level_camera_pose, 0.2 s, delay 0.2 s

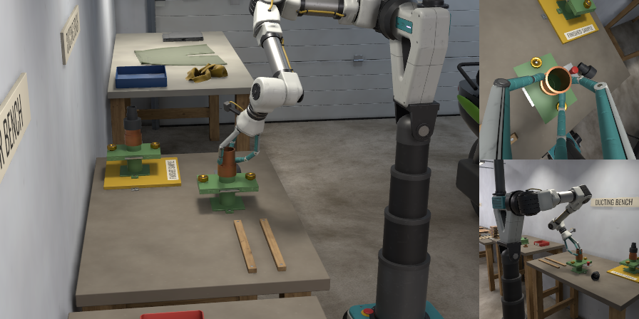R -26 737 2108, -35 82 46, 76 -4 65, 40, tips 0 -41 200, 19 11 203, -10 13 199. Camera 1707, 0 33 94, 100 0 0
R494684777465582546576496565040t500500500i500500500m500500500

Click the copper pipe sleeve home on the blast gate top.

R494684777464581546576497565062t500481500i512507500m478499501
